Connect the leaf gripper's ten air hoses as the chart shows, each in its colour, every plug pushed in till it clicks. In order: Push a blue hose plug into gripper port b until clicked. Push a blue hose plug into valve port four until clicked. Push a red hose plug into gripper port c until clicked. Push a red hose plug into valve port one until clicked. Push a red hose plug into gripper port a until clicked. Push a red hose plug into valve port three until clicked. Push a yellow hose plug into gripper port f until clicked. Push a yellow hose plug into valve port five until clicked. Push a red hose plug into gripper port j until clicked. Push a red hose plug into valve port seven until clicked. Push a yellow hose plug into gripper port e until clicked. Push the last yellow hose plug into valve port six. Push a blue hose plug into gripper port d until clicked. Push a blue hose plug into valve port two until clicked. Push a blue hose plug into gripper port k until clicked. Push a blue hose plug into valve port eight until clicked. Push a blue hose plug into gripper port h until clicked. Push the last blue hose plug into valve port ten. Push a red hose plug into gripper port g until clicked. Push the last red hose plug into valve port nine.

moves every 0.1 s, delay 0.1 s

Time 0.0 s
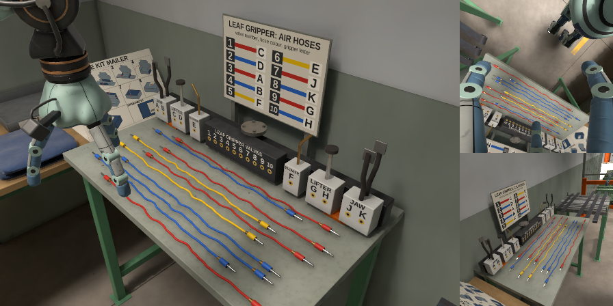C533 R448587372501600501424500565142t500418647i571541647m429541647e364527348

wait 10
B503501500
B510504498
B520509496
B531513495
B540517494
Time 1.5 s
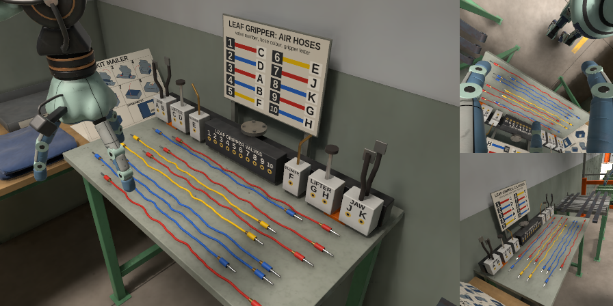C533 R450587377501600501424500565142t500418647i571541647m429541647e366527352

B547520492
B554522491
B558523490
B560525490
B560525490
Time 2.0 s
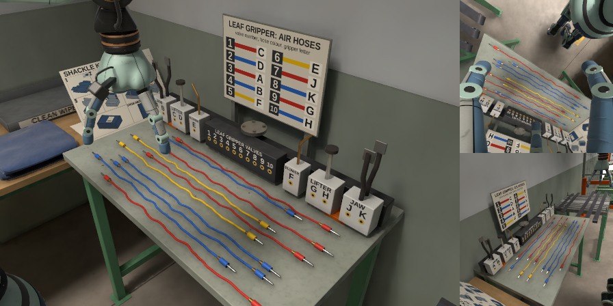C533 R461587404501600501427500568142t500418647i571541647m429541647e375527380

B560525490
B557524490
B552522491
B547519492
B540516493
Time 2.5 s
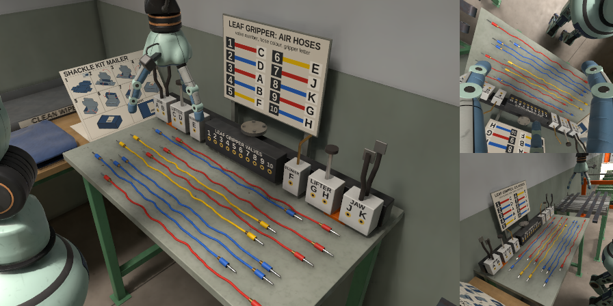C533 R474587433501600500429500570142t500418647i571541647m429541647e387527412

B530513494
B520509496
B510504498
hold
hold
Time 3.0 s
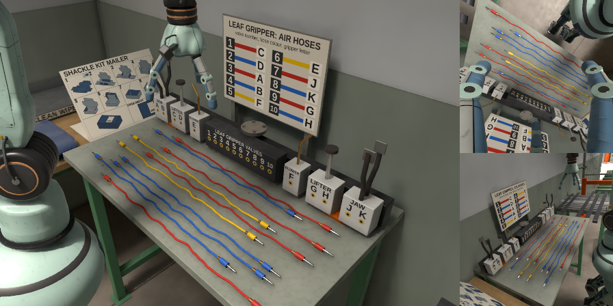C533 R479587444501600500430500572142t500418647i571541647m429541647e393527427

hold
hold
hold
hold
hold
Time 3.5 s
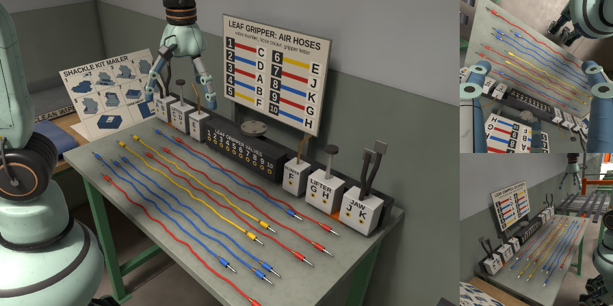C533 R479587443501600501430500572142t500418647i571541647m429541647e393527426

hold
R499501502t500501500i499500500m501500500
R497506509500497502500t500512500i490494500m510494500
R493511518500493504500
R490517528500489505500t500510499i491495499m509495499
R488520534500486505500t500507499i491495499m509495499
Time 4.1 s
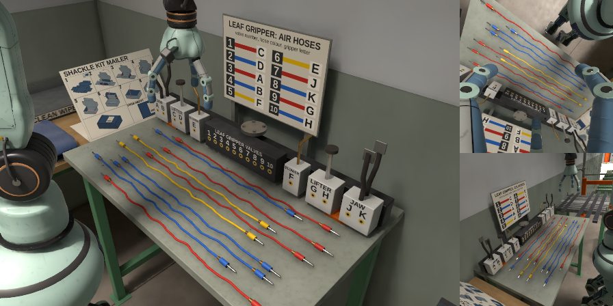C533 R477591449497600500425498566126t500429647i561535647m439535647e394527426

R487522537499484505500t500506500i490495500m510495500
R486522537500483504500t500505500i490494500m510494500
R486523538500483504500t500506500i489494500m511494500
R486522536500483504500t500507500i490494500m510494500
R487522537500483503500t500508500i490494500m510494500
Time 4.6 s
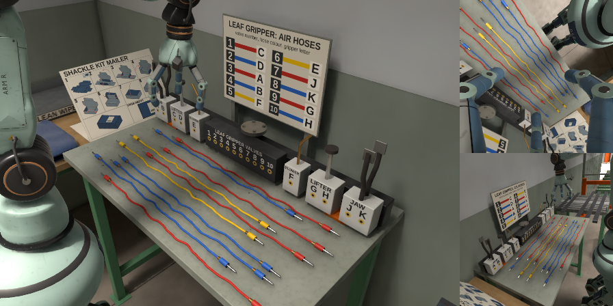C533 R469603469489599496409492541097t500439646i547527647m453527647e400527428

R487522537501483502500t500508500i490494500m510494500
R486523537501483502500t500509500i490494500m510494500
R486522536501483502500t500509500i490494500m510494500
R487522536501483502500t500511500i490494500m510494500
R487522537501484501500t500512500i490494500m510494500
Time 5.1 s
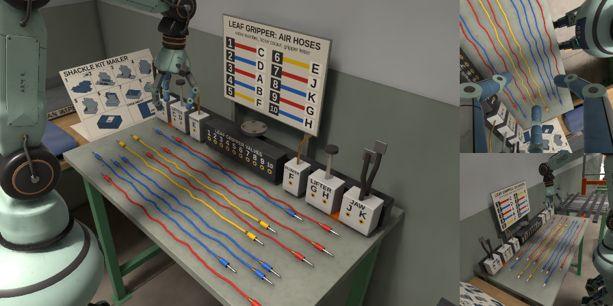C533 R461615489487599491401488509066t500452647i532519647m468519647e408529435

R486523537501484501500t500512500i489494500m511494500
R486522536501484501500t500512500i495497500m505497500
R487522536502485500500t500512500i495497500m505497500
R486523537502485500500t500512500
R486522537503486500500t500509497i486492494m514492494
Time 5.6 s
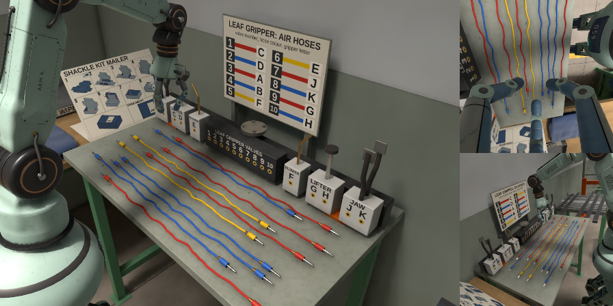C533 R454627509489599489403487479036t500471647i521512647m479512647e414534448

R487522536503486500500t500504500i499499500m501499500
R487523536503486500500t500510496i488493494m512493494
R487523536503487499500t500519491i480488487m520488487
R487523536503487499500t500498501i505503502m495503502
R487523536503488499500
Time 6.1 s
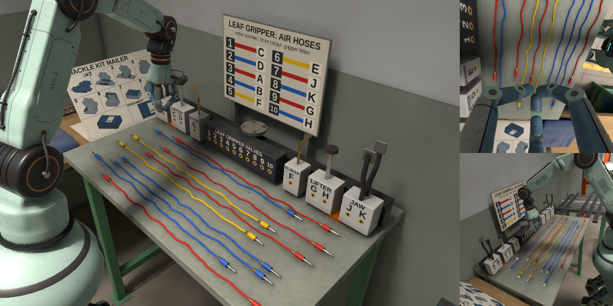C533 R446640529493599490412489454000t500489640i506502639m494502639e416541462

R487524536504489499500
R488524536504489499500
R489524535504489499500t500499501
R489525535504490499500
R490525535504491499500
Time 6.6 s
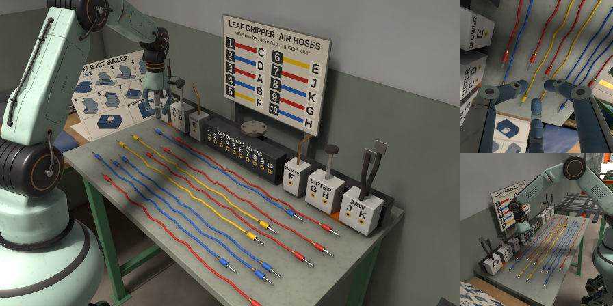C533 R439653549497600494423494436029t500477646i519511646m481511646e416551477

R492527534504492499500
R494530533504493499500
R498532531503494499500
R503531525502496499500
R507530518502498499500
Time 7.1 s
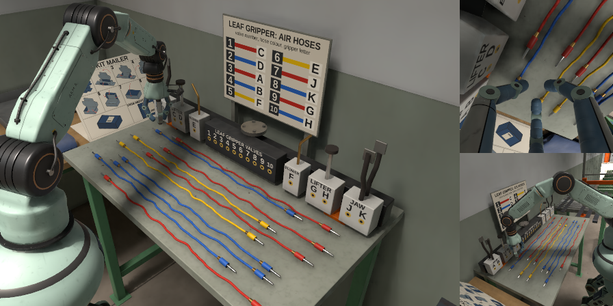C533 R436669566499600498433498426029t500477647i519511646m481511646e416565491

R508524511
R507517507
R504509504
hold
hold
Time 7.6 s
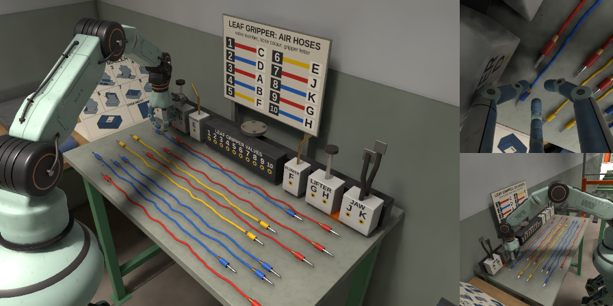C533 R439678571500600500434500425028t500479647i519511646m481511646e418575497

Rt500498500
R500501501
R494504505501501499500
R487507510501501498500t500497500
R484509511501501498500
R486509509502501499500t500500501
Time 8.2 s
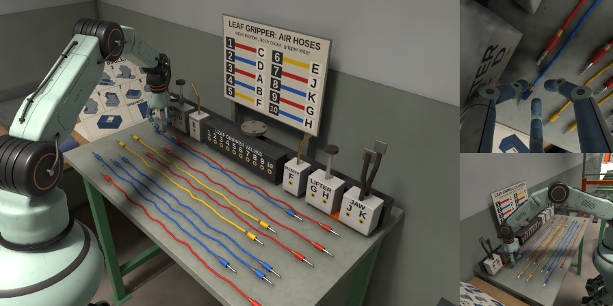C533 R436680573501600501433502426029t500477646i519511646m481511646e416576498

R489509506502501499500t500501500
R493509505t500503500i498499500m502499500
R497511503t500506497i493496497m507496497
R499512501t500505500i497498500m503498500
R500509500t500505498i494496497m506496497
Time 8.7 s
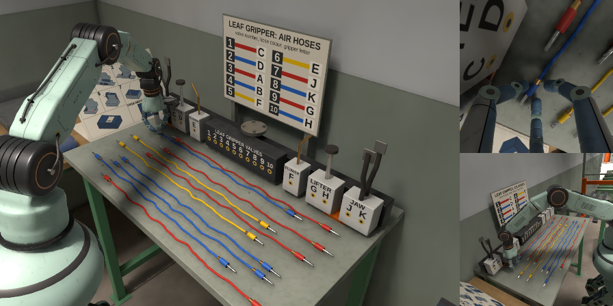C533 R431685577503600503432505427025t500479646i517510646m483510646e414580501

R500506499501500499500t500501501i499500501m501500501
R499504499503500496500t500498501i498499501m502499501
R498502498505500494500m497502502
R499502498504500495500i498499501
R500503500502500498500i497499501
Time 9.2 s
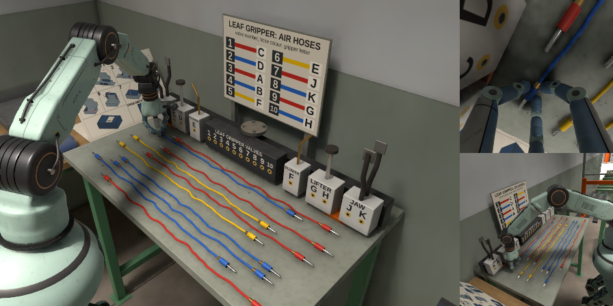C533 R431688577508599508432511427017t500480647i513507646m487507645e412578501

hold
R500503500i497499501
Ri497499501
Rt500506498i495498498m504498499
Rt500514494i487493491m514492492
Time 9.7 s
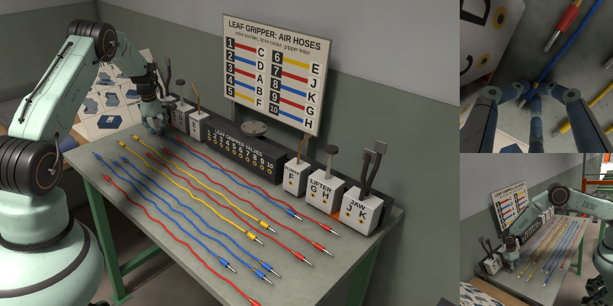C533 R431688576510599509433514427015t500480647i509505646m486508645e412577500

Rt500521489i479488483m523487485
Rt500520489i480487484
Rt500520489i481486485m514489490
R499499500500501500500i482486486m516489488
R498489498501504501500i481487485
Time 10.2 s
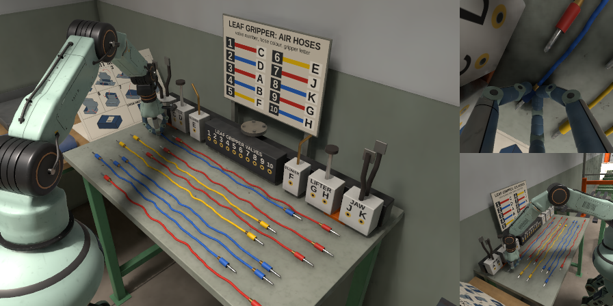C533 R431688577510599510432514428006t500483645i505505643m493506642e412577500

R497478497502508501500t500517491i484488487m514490490
R496473496503518502500t500513494i488490491m509492494
R495475497503526504500
R493478499502530506500t500514493i487489490m511492493
R491482501502531506500t500517492i484488488m513490491
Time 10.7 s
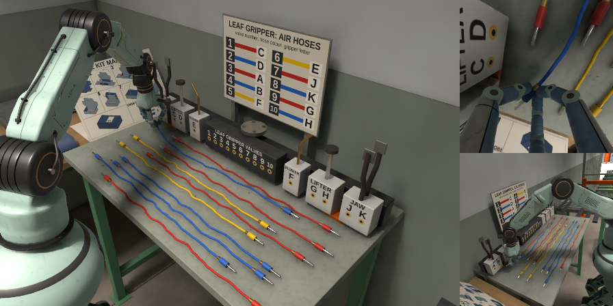C533 R429677575508599511413513452006t500483646i505505644m493506643e411569496

R488485503502531506500t500519490i482487485m515489488
R485490505501530506500t500520489i480486484m517488487
R484494507501530506500
R484497510501530506500
R485501512500530506500
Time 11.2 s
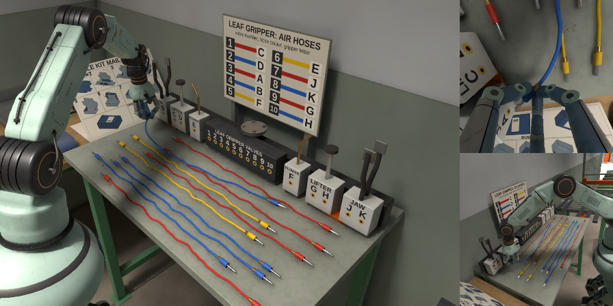C533 R421671578503599511400502509006t500484646i505505644m493506643e408567495

R488506514500530506500
R497510514500528505500
R505513513500525504500t500515493i487490490m511492493
R510513512501517503500t500514493m510492493
R510511510501510502500
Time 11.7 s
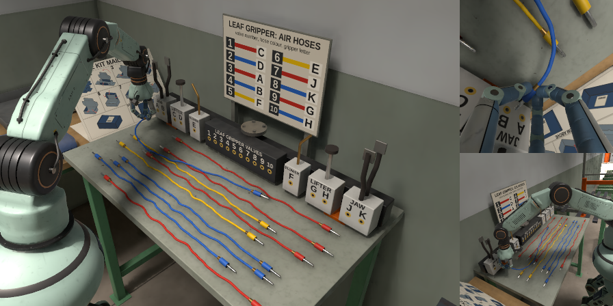C533 R419675585499599510418494556006t500484646i505505644m493506643e408575500

R506507506
R502503502501501500500
hold
hold
hold
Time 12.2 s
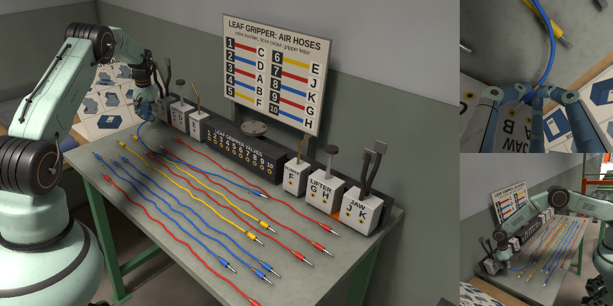C533 R421678587499599511421492561006t500483646i505505644m493506643e409579502

R502499501500499502500
R504499502500498505500
R505499503500498506500
R505499504500499505500
R504499504500499503500
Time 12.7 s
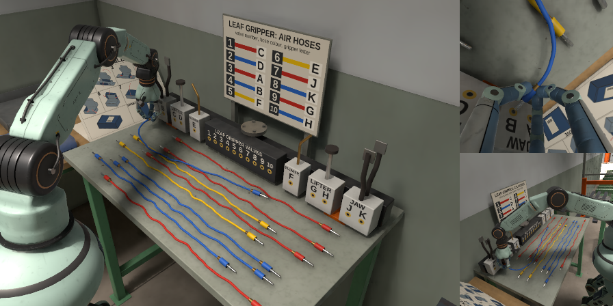C533 R423677588492599511420487559006t500483646i505505644m493506643e411581502

R504499504
R504500504
R504500503
R504499504
R504499504501500500500
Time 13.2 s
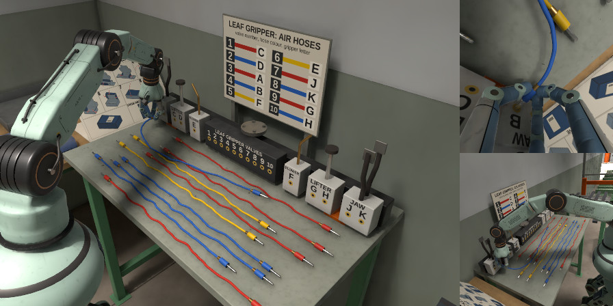C533 R425677590490599511420485558006t500483646i505505644m493506643e413584503

R504499504503500498500i487490491
R503499503505500495500
R503499503508500491500t500515492i486489489m511491492
R503500503510500489500t500517491i483488487m514490490
R503499503508500492500t500519490i481486484m516488488
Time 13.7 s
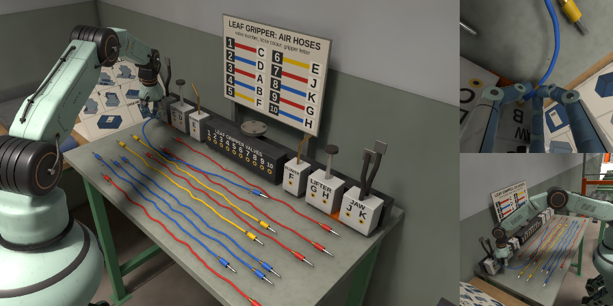C533 R426677592499598520419488557006t500483646i505506644m494506643e412581502

Rt500520489i480486484m517488487
hold
Rt500520489
hold
R500500500501500498500t500515492i487489489m511491491
R499500498503501497500t500504498i501498498m498498499
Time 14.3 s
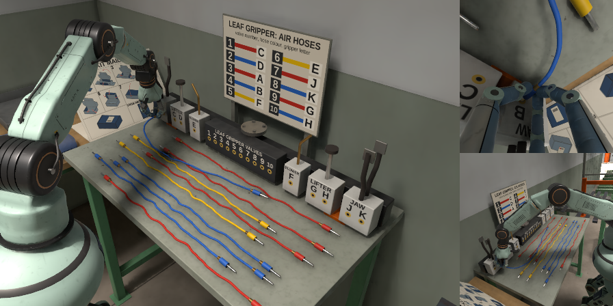C533 R427677592504597525419489557006t500484646i505506644m494506643e411577500

R498500498505502495500t500495501i513505502m488504503
R498500498507502494500t500493501i516506503m487505504
R498502498509503493500t500493501i517506503
R499502498510503491500t500503500i502499502m502499501
R498502498510503491500t500505500i497498500m504498500
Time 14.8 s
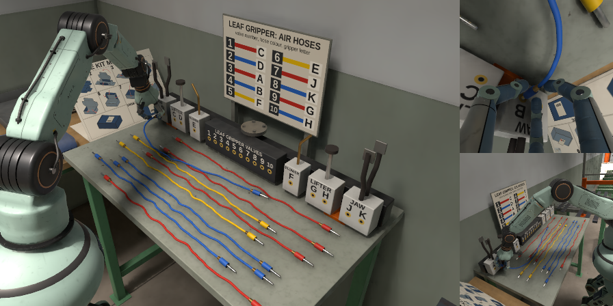C533 R427677592515592536420490559029t500477647i520511647m482511647e408571498

R497502499510502492500t500505500m505497500
R498502499506501495500t500505500i495497500m504497500
Rt500501500i495498500m504497500
Ri495498500m505497500
Ri495497499m500500499
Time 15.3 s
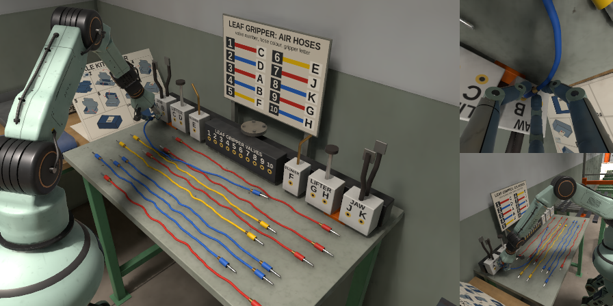C533 R426677591525585546421491560016t500482647i513508647m488507647e405568496

Ri495497499
Rt500502499i499499499m502498499
Rt500513494i487492491m516491491
Rt500524487i474484480m529483480
Rt500532479i466480468m535479467
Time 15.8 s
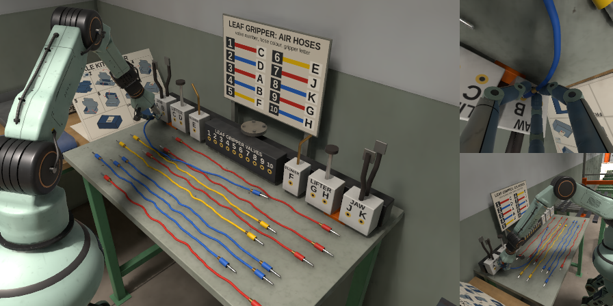C533 R426677591525585546421491560008t500483647i508506645m493506645e405568496

Rt500531480i470481471m531480470
Rm529480471
R501500503500501501500
R504501505501501502500i474482474
R506500507501501502500
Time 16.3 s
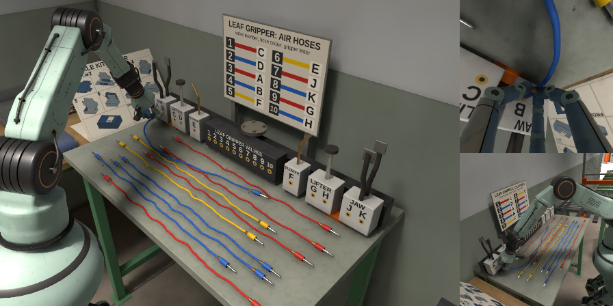C533 R426678592525586545421491561003t500484646i502505643m497506644e405569497

R507500508501501501500
R508501509501502501500
R510501510501502501500
R510501511501501501500
R509500510
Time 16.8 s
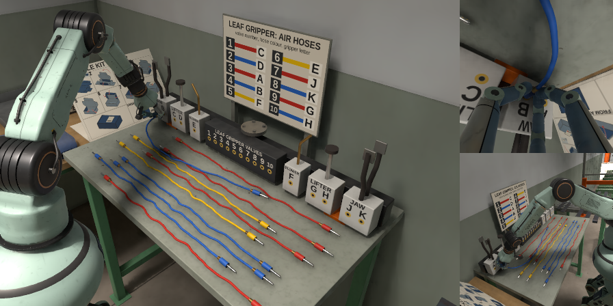C533 R429678594524586545424488564003t500484646i502505643m497506644e406571497

hold
R508501508
R508501508
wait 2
R503501503
R498501499
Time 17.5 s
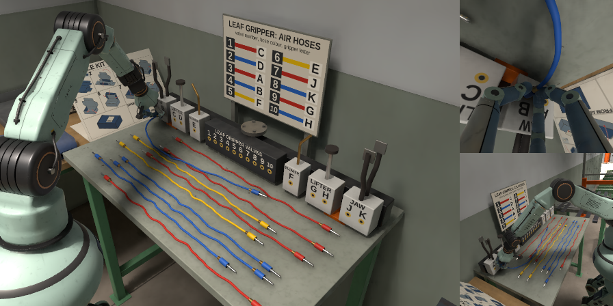C533 R429677594524586545424488564003t500484646i503505643m497506644e407571498

R498501498501500500500
Rm528480471
Rt500523486i482486482m521484480
R500501500t500508495i499496496m502495495
Rt500496500i515505503m486504502
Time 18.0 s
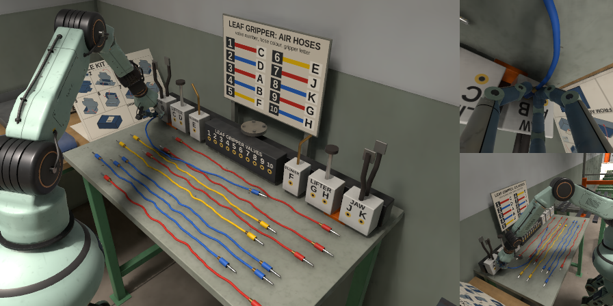C533 R429677594524585546424487564003t500484646i502505643m497506644e407570497

R499501499t500494500i518507504m483506503
R497500497t500494501i519507505m486505503
R497499497i510504503
R497499497t500499501i503501501m498501501
R496499497i499499500
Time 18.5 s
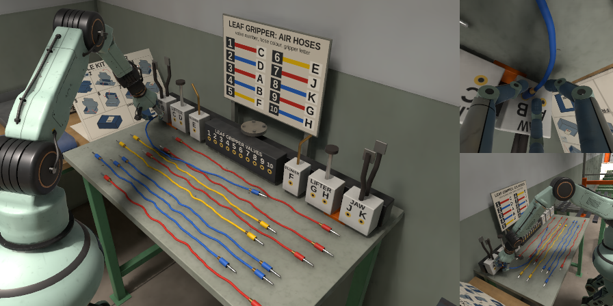C533 R428678593524585546424487564031t500477646i521512647m481512646e406569497

R497499498
R499499499
hold
hold
R497486495
